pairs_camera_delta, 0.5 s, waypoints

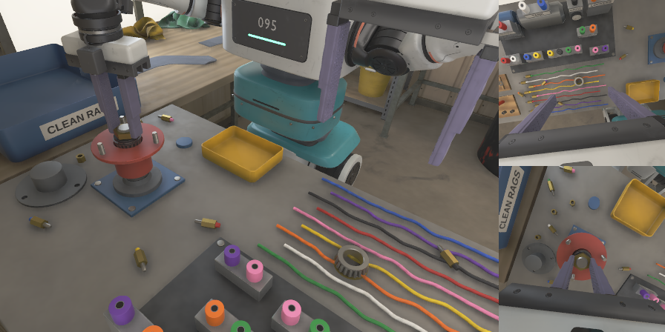R -234 -72 624, -2 79 62, 94 22 -25, 37. L 153 -44 395, -2 79 62, -77 -40 49, 128. Base. Camera 1326, 2 -79 -62

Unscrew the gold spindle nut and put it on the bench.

R: position x=+0 y=+1 z=-1 rotation rx=+0.5 ry=-19.4 rz=-15.3 grip=+10 | L: position x=+0 y=+0 z=+0 | base forward=+0 left=+0 turn_left=+0.0
